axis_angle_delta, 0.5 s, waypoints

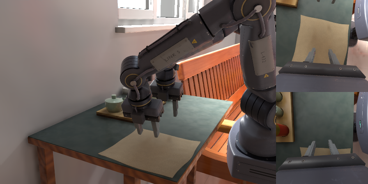R 385 149 78, 2 -32 -95, -100 -7 0, 44. L 371 342 76, 2 -43 -90, -100 -7 2, 44. Base. Camera 31 1024 411, 47 -84 -27, -87 -49 0

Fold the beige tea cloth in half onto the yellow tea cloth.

right position: -1.2 5.6 -4.0; rotation: 0.07 0.01 -1.00 4.5
left position: 0.3 5.8 -3.9; rotation: 0.09 -0.18 -0.98 4.2
